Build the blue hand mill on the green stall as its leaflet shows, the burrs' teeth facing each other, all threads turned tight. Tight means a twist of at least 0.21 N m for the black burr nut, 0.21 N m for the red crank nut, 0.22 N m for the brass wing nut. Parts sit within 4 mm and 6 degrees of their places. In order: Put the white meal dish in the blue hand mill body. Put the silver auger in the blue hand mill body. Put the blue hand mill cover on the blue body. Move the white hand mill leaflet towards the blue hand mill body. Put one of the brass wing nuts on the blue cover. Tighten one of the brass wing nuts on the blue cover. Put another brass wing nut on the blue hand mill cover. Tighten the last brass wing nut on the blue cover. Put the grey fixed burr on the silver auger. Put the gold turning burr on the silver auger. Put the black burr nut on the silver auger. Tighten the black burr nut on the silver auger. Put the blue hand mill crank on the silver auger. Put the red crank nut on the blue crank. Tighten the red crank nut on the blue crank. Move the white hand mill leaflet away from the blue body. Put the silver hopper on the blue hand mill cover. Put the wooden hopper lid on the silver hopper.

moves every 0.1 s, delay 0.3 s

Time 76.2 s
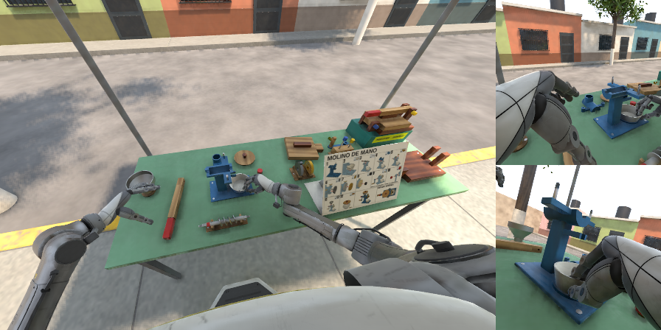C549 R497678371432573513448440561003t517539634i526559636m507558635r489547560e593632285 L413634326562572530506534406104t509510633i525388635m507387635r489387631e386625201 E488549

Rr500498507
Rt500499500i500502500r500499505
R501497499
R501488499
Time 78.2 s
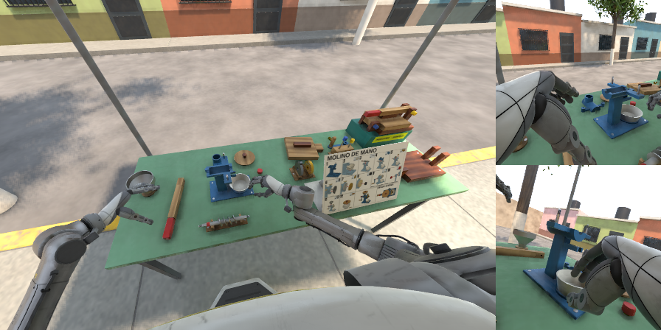C549 R506669362432573513448440561027t515529634i526572635m507572635r489543571e607627278 L413634326562572530506534406096t509510633i522388635m506407632r488401632e386625201 E488549

Lm501502492r501502481
Lm500501494r501500494
Lm500500495
hold
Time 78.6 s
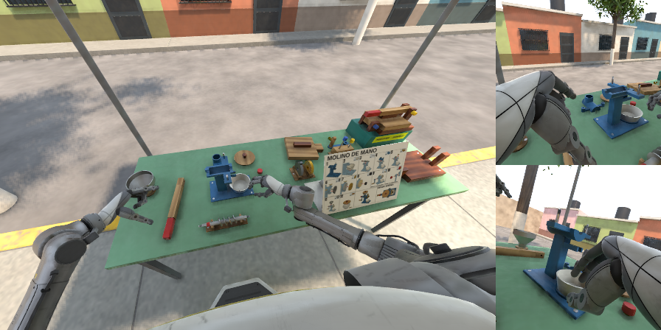C549 R506669362432573513448440561027t515529634i526572635m507572635r489543571e607627278 L413634326562572530506534406073t509510633i517388634m506453586r489457575e386625201 E488549

Rt500498501i500503501m500499499
Rt498489502i498514503m499488491
Rt496475502i497527502m499480473
Rt495468499i493532499m500480458
Rt496473497i493525496m502490460
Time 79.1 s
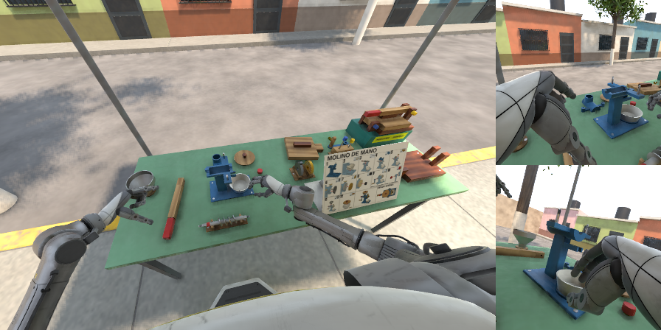C549 R506669362432573513448440561030t514526635i525577637m506568633r489543571e607627278 L413634326562572530506534406073t509510633i517388634m507453580r490457572e386625201 E488549

Rt498484497i494513497m501497475
Ri497504498m500499489
Rm500499495
Rt500499500m500499498
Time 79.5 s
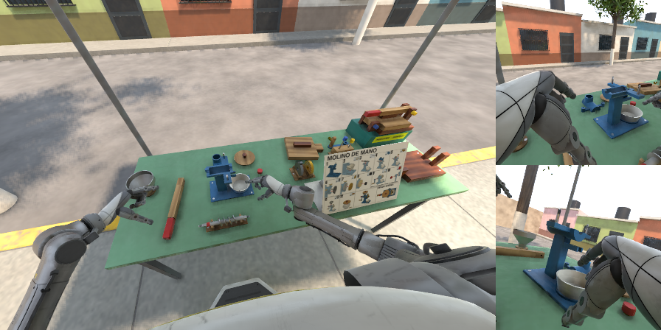C549 R506669362432573513448440561068t509494634i518609636m507548588r489543571e607627278 L413634326562572530506534406073t509510633i517388634m507453580r490457572e386625201 E488549

Ri500501500
hold
hold
hold
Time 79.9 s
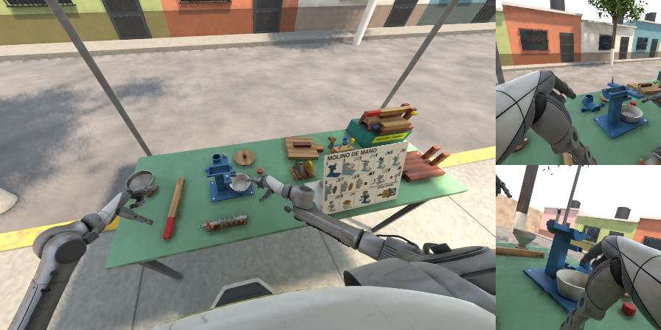C549 R506669362432573513448440561074t509490633i516612634m507547580r489543571e607627278 L413634326562572530506534406073t509510633i517388634m507453580r490457572e386625201 E488549

hold
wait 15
R499497492495502500500t500503501i500498501 L509508498t501496501i500507502
R498494484489506499500t501506501i500495501 L518517496499499500500t501493501i500510502
R498488475483510498500t501509501i500492501 L527527494496498499500t502490501i500512501
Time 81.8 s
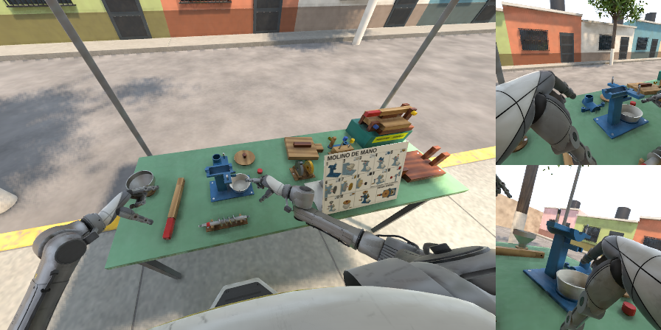C549 R506669362432573513448440561074t509490633i516612634m507547580r489543571e607627278 L413634326562572530506534406073t509510633i517388634m507453580r490457572e386625201 E488549

R497483469479513498500t502510500i500491500 L534534493493497499500t502490500i500511500
R496482465477514498500t502509500i500490500e529466520 L538539494491496499500t502491500i500509500
R496485464475514498500t502509500i500490500 L539539494488495499500t502491500i500509500
R497496466476514498500t502509500i500490500 L538538494485494499500t502490500i500510500
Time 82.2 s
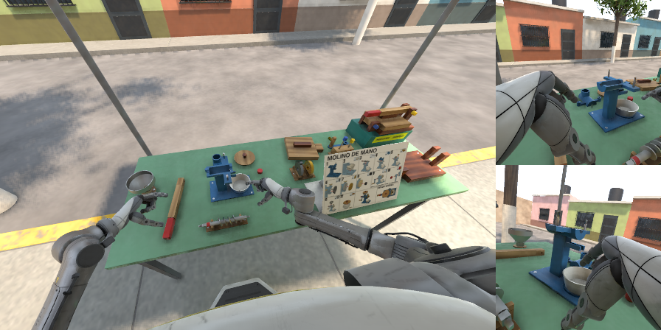C549 R505665353435576504456458579060t510499634i516603635m507547580r489543571e616620280 L423645324563573528509529405056t510499634i517402636m507453580r490457572e396631199 E488549

R498507468478512498500t502510500i500490500 L535535495485494498500t502490500i500510500e547517507
R498513475483509498500t502510500i500489500 L527527495487495498500t502491500i500510500
R498513483489506498500t502509500i500489500 L518518496490496499500t502491500i500510500
R498508492t502509500i500489500 L509509498t501492500i499506500
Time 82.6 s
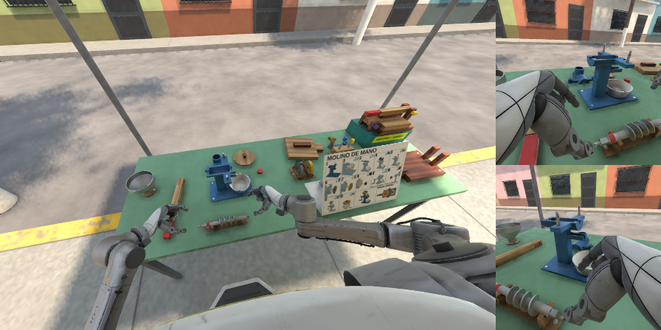C549 R504664336436576489475493597039t512512634i516589635m507547580r489543571e622611286 L440663321563575517518507402036t513486634i517415636m507453580r490457572e416639200 E488549

Rt501508500i500495500 Lt501492500i499506499
R499500499t501507500i500495500 Lt500499500i500503499
R500499499500500500500t499498500 L499499499500500500500t500495499i501512498m500500499r500499499
Rt500505499i501488498m500500498r500501498 Lt500499500i500501500m500499500r499500500
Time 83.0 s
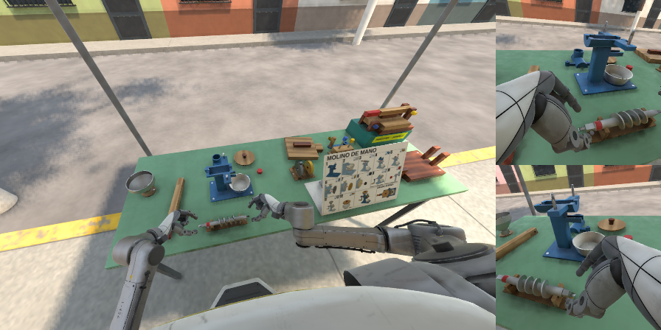C549 R503667334437576487479500598023t514523634i516578635m507547580r489543571e621612285 L444667321563576514521500402022t514476634i516424635m507453580r490457572e422641202 E488549

R500499499t500501500i500498500m499500500r500501500 Lt501496500i500500501m500500501
Ri500499500m500500501 Lt500493499i500504499m500500499r500500499
R497503498502500500500t500509499i500494499m500500499r500500499 L502504500502500501500t500499500i500499500m500501500r501500500
R492510497505500500500t500502500i499501500m501500500r500499501 L507511502505500501500t500500501
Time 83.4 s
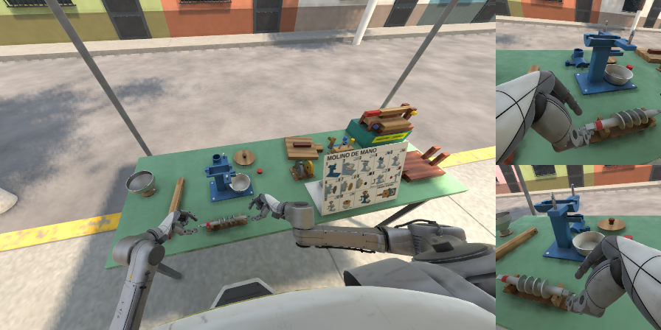C549 R503667333437576487479500598017t515526634i517571635m506547580r489544570e621612285 L444667321563576514521500402017t515474634i517427636m507453580r489457571e422641202 E488549

R488516497507500501500 L511516503507500501500m500500501r500500501
R486519497507501502500m500500501 L512519504507500502500
R488519497505501501500e482522480 L510519503505500502500
R492515498i500501500e487514489 L507515502503500501500t500500499e501500500
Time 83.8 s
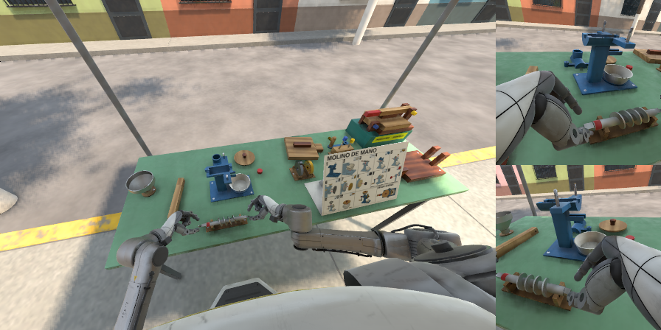C549 R500671333436577491479494598014t515529634i516571635m507547580r489543571e617618280 L446671322562576518521506402016t515472635i517427635m507453580r490457571e425641201 E488549

R496510499501500500500e493508494 L504510500e495500500
R498504499e497504497 Le497500500
Re499501500 L500500499
hold
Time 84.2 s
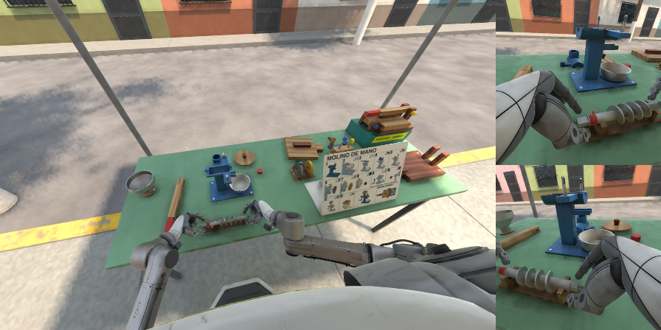C549 R497678333436576495479489597016t515528634i516573635m507547580r489543572e612625274 L450678323561576522520511403016t515472634i517427635m507453580r489457572e427641200 E488549

hold
Rt501503500i500498500 Lt500498500i499502500
Rt501505500i500496500 Lt501496500i500504500
Li500504500
Rt501504500i500496500 Lt500497500i500504500
Rt500503500i500496500 L500500499t500497500i500504500
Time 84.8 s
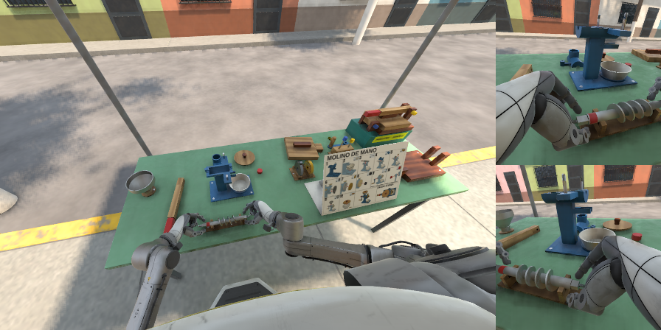C549 R496678333436576495479489597014t515529634i516572635m507547580r489543572e612625274 L449677323561576522521511403015t515471634i516427635m507453580r489457572e427641200 E488549

Rt500503500i500496500 Li500504500
Rt500503500i500496500 Lt500497500i500505500
Rt500503500i500496500 Lt500497500i500505500
Rt501504500i501496500 Li500505500
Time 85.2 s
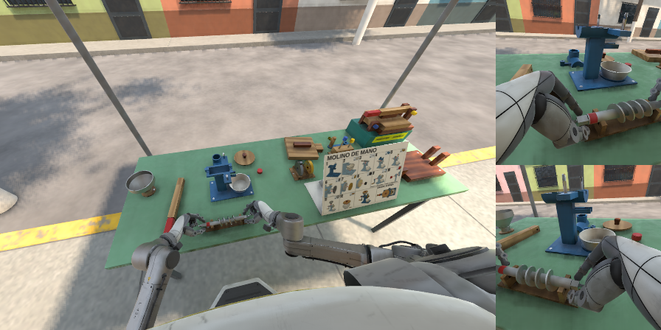C549 R496677333436576495479489597007t516534634i517567635m507547580r489543572e612625274 L449678323561576522521511403008t516467634i517432635m507453580r489457572e427641200 E488549

Ri501495500 Lt501497500i501505500
Rt501504500i500501500 Lt500497501i500500499
Rt501510497i502488496m500500499r500501498 Lt500497501i500499500
Rt502522491i504476490m500500497r500500497 Lt501490497i502513496m500500499r500500499
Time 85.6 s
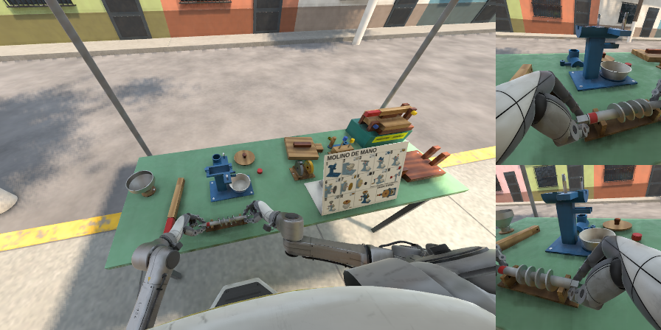C549 R496677333436576495479489597002t516538634i517564636m507547580r489543572e612625274 L449678323561576522521511403003t516464634i517437636m507453580r489457572e427641200 E488549

Rt503531485i506467483m500500496r500500497 Lt502478491i505526490m500500496r500500497
Rt504531485r500500497 Lt503469485i507535482
Rt504531485m500500497r500500497 Lt504469485i507532483m500500496r500500497
Rt504531486i506468484m500500497r500500497 Lt504468485i507533483m500500497r500500497
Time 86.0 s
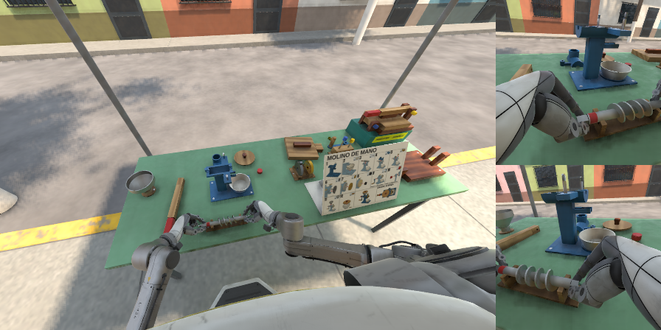C549 R497678333436576495479489597000t517540634i518562635m507547578r489543569e612625274 L449678323561576522521511403000t516462635i517439636m507453580r489457571e427641200 E488549

Rt504531486m500500497r500500497 Lt504468485m500500497r500500497
R500493499t503531486m500500497r500501497 L500493499t504468485m500500497r500500497
R500483499t504531485m500500497r500501497 L500483499t504468485m500500497r500500497
R499470501t504531485m500500497r500501497e510485519 L499469501t504468485m500500497r500499497
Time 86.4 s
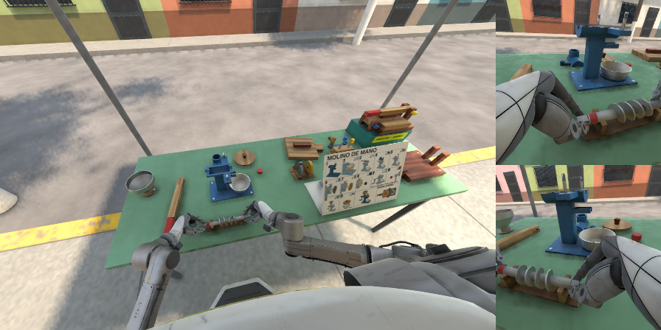C549 R496678333436576495480489597000t517540634i517562635m507547574r489543566e612625274 L450678323561576522521511403000t517462634i517440635m507453575r489457567e427641200 E488549

R499459503499500500500t504531485m500500497e512478529 L499458503498500499500t504468485m500500497r500499497
R499451506497500500500t504531485m500501497r500501498e512473536 L498451506497501499500t504468485m500500497
R498447508496500499500t504531485e511471539 L498447508497501499500t504468485m500499497r500499498
R497445509496499499500t503531485r500502499e508469541 L497445509496500499500t504468485
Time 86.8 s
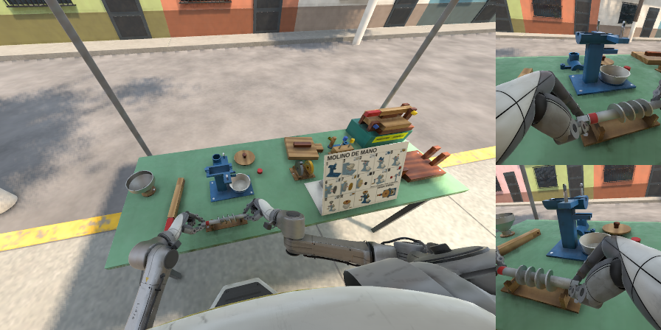C549 R496669333436576495480489597000t517540634i517561635m507547571r489545562e615620281 L449669324561577522521511403000t517462634i517440636m507453571r489456563e426642202 E488549

R497445509496499499500t503531485e506467540 L497445509496500499500t504468485r500498499
R497447513497499499500t503531485e503465541 L497447514496501499500t504468485
R495450521497500499500t503531485e499463542 L495450521497501499500t504468485
R493457531497500500500t503531485e494464541 L493457531497501500500t504468485
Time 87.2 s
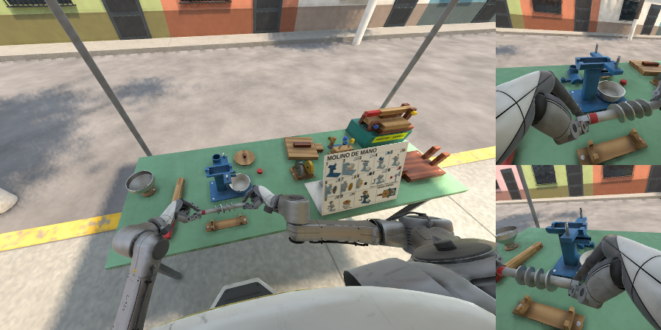C549 R496645337436576490480496598000t517540634i517562635m507548568r489547560e619607296 L449645327562577517521505402000t517462634i517440636m507452568r489454561e422643213 E488549

R491467540498500500500t503531485e491467537 L491467540498500500500t504468485
R490478546t503531485e487473533 L490479547t504468485
R489487550t503531486 L489488550t504468485
R489494550500500500500t503531486 L489494550500501500500t504468485
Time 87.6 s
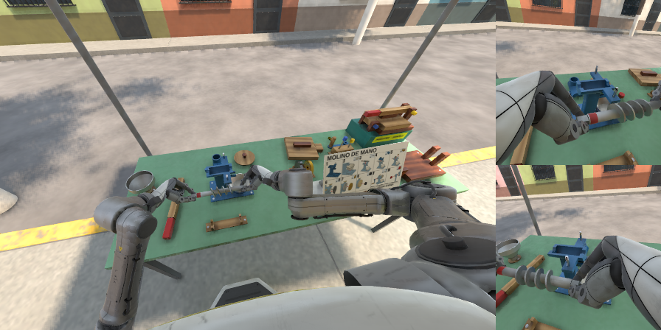C549 R493628349437576487479500598000t517540634i517562635m507548568r489547560e617593313 L446627340562577513521500402000t517462634i517440636m507452568r489453560e414642237 E488549

R489497550t503531486 L489498550t504468485
R491505542t503531485 L491507542t504468485
R494518527t503531485e485505508 L494520526501499500500t504468485
R498526511t503531485 L497526511t504468485
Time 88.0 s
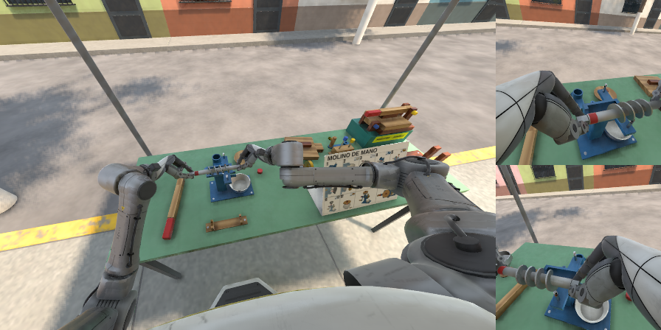C549 R489625368437576486479501598000t517540634i517562635m507548568r489547560e610586323 L442624358563577512520499402000t517462634i517440636m507452568r489453560e410636257 E488549

R500525501t503531485 L499524502t504468485
R500517498t503531486 L500518498t504468485
R500507499t503531486 Lt504468485
R500501499t503531486 L500502499t504468485
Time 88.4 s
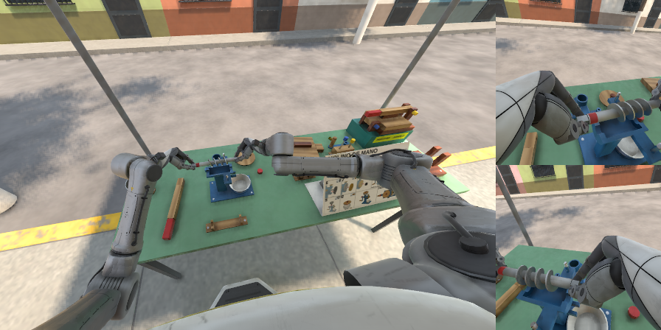C549 R487634378437576486479500598000t517540634i517562635m507548568r489547560e605590324 L440634369563577512520499402000t517462634i517440636m507452568r489453560e411636258 E488549

Rt503531486 Lt504468485
Rt503531485 Lt504468485
Rt503531485 Lt504468485
Rt503531485 Lt504468485
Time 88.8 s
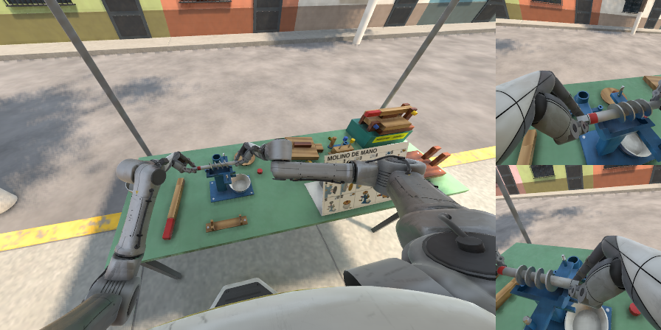C549 R487637379437576487479500598000t517540634i517562635m507548568r489547560e605592323 L440636369563577513521500402000t517462634i517440636m507452568r489453560e412636257 E488549

R500498498t503531486 Lt504468485
Rt503531486 Lt504468485
Rt503531486 Lt504468485
Rt503531486 Lt504468485
Rt503531486 Lt504468485
R500499498t503531486 L500499498t504468485
R500505498t503531485 L501504498t504468485
R501510499500499500500t503531485 L501509498t504468485
R501512499t503531486 L501511498t504468485
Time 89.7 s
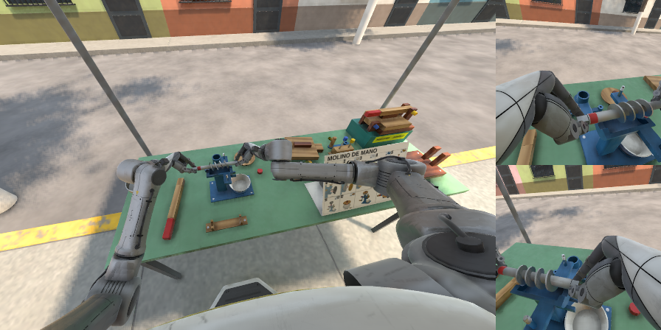C549 R487637378437576487479500598000t517540634i517562635m507548568r489547560e605592323 L440637369562577513521500402000t517462634i517440636m507452568r489453560e412637257 E488549

R500511499t503531486i507468483 L500510499t504468485
R500510498t503531486 L500510499t504468485
R500508499t503531486 L500509499t504468485
R500504499t503531486 L500505499t504468485
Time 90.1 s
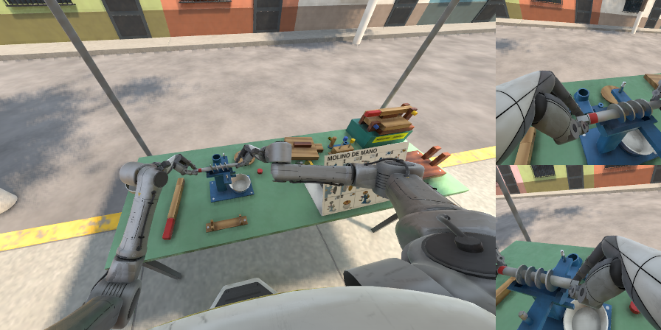C549 R487641378437576486479500598000t517540634i517562635m507548568r489547560e604595322 L440641369563577513521500402000t517462634i517440636m507452568r489453560e413637255 E488549

Rt503531486 L500501498t504468485
Rt503531486 Lt504468485
Rt503531486 Lt504468485
R500500498t502524490i505475488 L500499498500500501500t502476490i505526488
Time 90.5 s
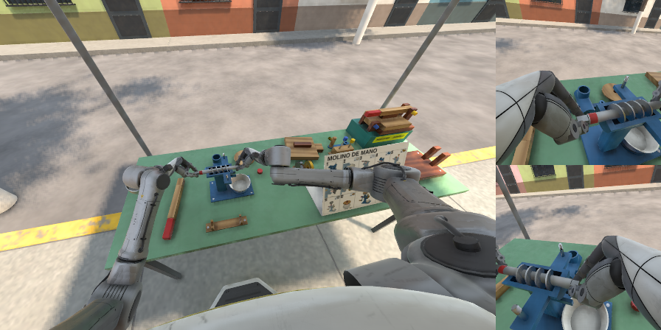C549 R487644378437576486479500598000t517540634i517562635m507548568r489547560e604596321 L440644369563577513521500402000t517461634i517440636m507452568r489453560e413638255 E488549

Rt501508497i502491497 Lt501491497i502509497
Rt500499500i500501500 L500499498500500500500t500501500i500499500
hold
Rt500499500 Lt500501500
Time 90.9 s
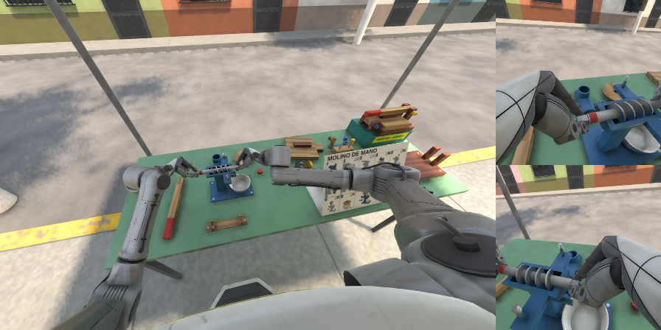C549 R487644378437576486479500598000t517540634i517563636m507548568r489547560e604597321 L440644369562578513521500402000t517462634i518439636m507452568r489453560e413638255 E488549

Rt500499500i500500499 Lt500501500i500500499
Rt500497500i500502500 Lt500503500i500499499
Rt499493500i499506499m500500502r500499503 Lt499506500i499493499m500501503r500501503
Rt499491500i499510499m500497505r500497506 Lt499509500i499489499m500503505r500501506
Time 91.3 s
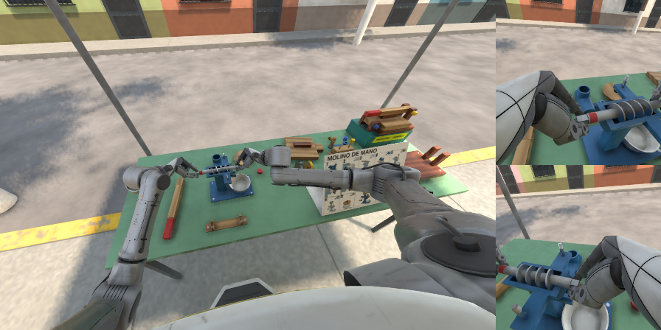C549 R487645378437576486479500598002t516538634i517564636m507548568r489547560e604597321 L440644369562577513521500402003t516463634i517437636m507452568r489453560e413638255 E488549

Rt498490500i499510500m500499507r500497507 Lt498510500i499488500m500501507r500501506
Ri500506500m500500504r500498507 Lt499506500i500493500r500501506
Rm500500502 Lm500500503r500502505
R500498499m500500502r500500503 L499498499m500500502
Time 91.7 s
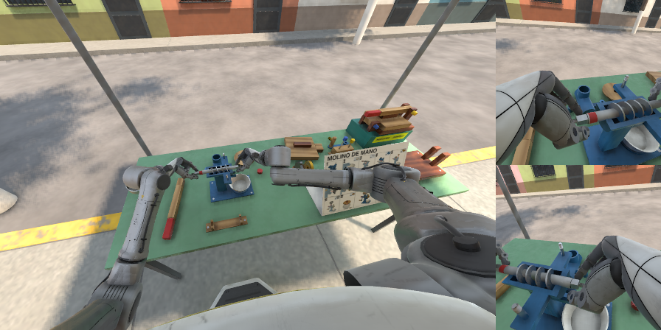C549 R487645378437576486479500598015t515529634i516574635m507546573r489544566e604597321 L440644369562577513521500402015t515472634i516426635m507454573r489455566e413638255 E488549

R504490500m499500505 L495490498i500501500m500500502r500501502
R511482500r500500501 L488481496m500499504
R521475500e520475502 L478473490m500500502e485495503
R530472498501500501500m500500502e528469497 L472471483501500500500m500500502
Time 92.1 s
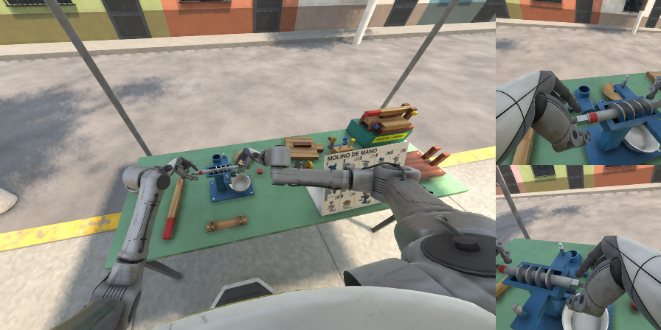C549 R488642379437576486479500598020t514525634i517576635m507547578r489543571e604596321 L439642368562577513521500402020t514475634i517424635m507453577r490457571e412638255 E488549

R535468493504498502500e533472488 L485477470506503501500m500500501
R536467488509496502500e535478479 L503487459511505501500
R535466483513495503500e536483472 L516502453514506501500
R534467481515494504500 L520515453514506501500
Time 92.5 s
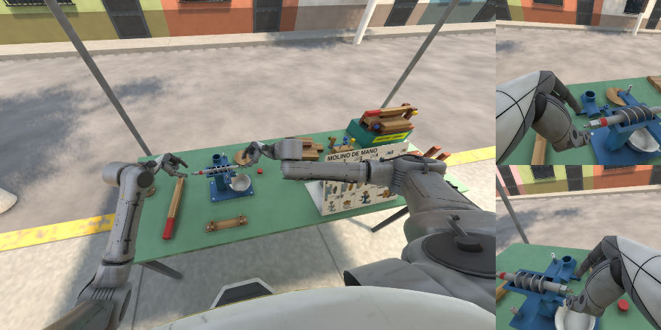C549 R499632378436576488478497598020t514525634i517576635m507546580r489543571e616585318 L431632362562577515520504402019t514475634i517424635m507453579r490457571e406637251 E488549

R531470482515493504500 L521525456512506501500
R527474485513494504500 L519530459510505500500
R519481490510495503500 L518533460508504500500
R512487493506497502500 L518534461506503500500
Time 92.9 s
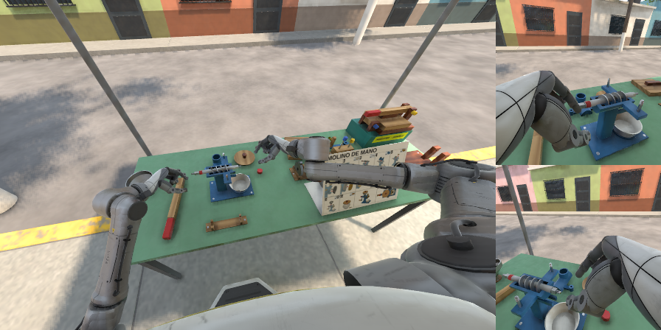C549 R515616371433574499470474592020t514525634i517576635m507546580r489543571e630579306 L439638342561575526511525404020t514475634i517424635m507453580r490457571e411642227 E488549

R505493496503498502500 L517531462504502500500
L516528465503502500500e515493458
L512520472502501500500
L509513480
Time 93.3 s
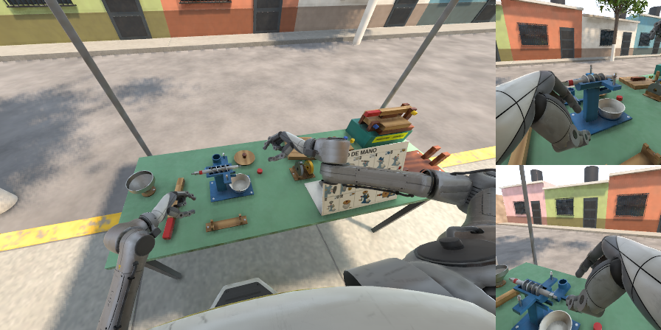C549 R519612369431572502468466588020t514525634i517576635m507546580r489543571e636577298 L446650328562573530507532406020t514475634i517424635m507453580r490457571e419641204 E488549

L504506489
hold
hold
hold
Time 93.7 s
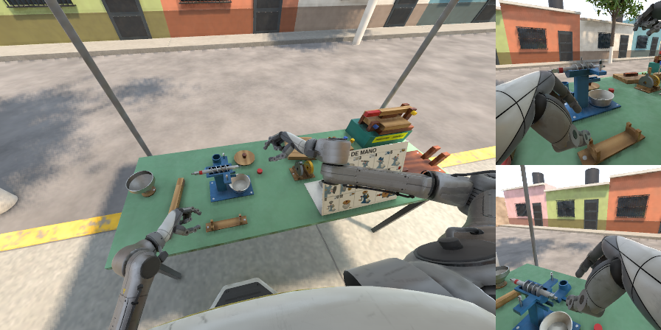C549 R519612369431572502468466588020t514525634i517576635m507546580r489543571e635577298 L450657320562572531507534406020t514475634i517424635m507453580r490457571e423639194 E488549

hold
hold
B501503500
B502511500
B504522500
